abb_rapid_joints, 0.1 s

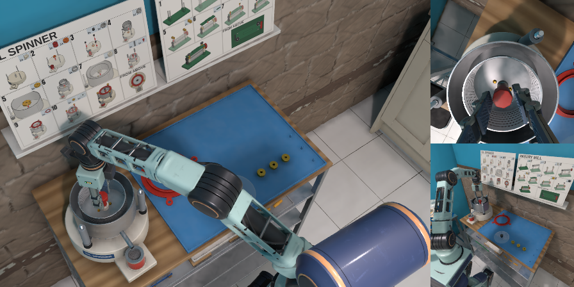R joints -24 40 -17 68 12 73 -21, 611 149 202, 0 0 -100, 48 -88 0, 40. Torso joints 302. Base. Camera -3 526 1445, 32 -48 -82, -78 -62 6
MoveAbsJ [-24.1,40.3,-17.1,68.0,11.6,73.1,-20.9], vmax, fine, tool0;
g_MoveTo 40.1;
Set_torso [302.0];
Set_base [0.0,0.0,0.0];

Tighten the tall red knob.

MoveAbsJ [-22.1,40.2,-13.5,67.7,9.1,73.2,-45.4], vmax, fine, tool0;
